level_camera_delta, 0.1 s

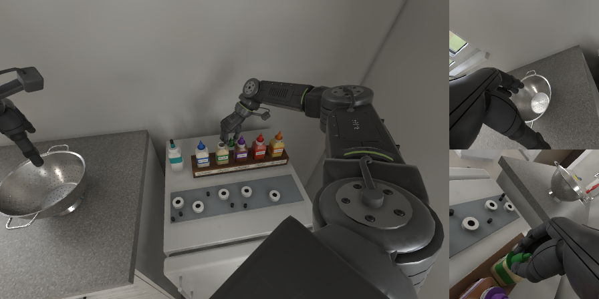R 24 527 531, 0 100 0, -89 0 -45, 9, tips 13 28 104, 20 50 105, 6 49 105, -8 34 48, -18 34 44. L -329 243 239, 0 100 0, 67 0 -75, 81, tips 13 10 103, 18 -89 104, 3 -90 105, -11 -90 102, -24 -88 86. Base. Head -42 47. Camera 691, 0 73 68, 100 0 0

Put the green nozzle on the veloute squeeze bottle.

R467499513500494500491t501512496i498494498m499494498r499501499l500500500 L499500500500500500500 B500500500 E500499
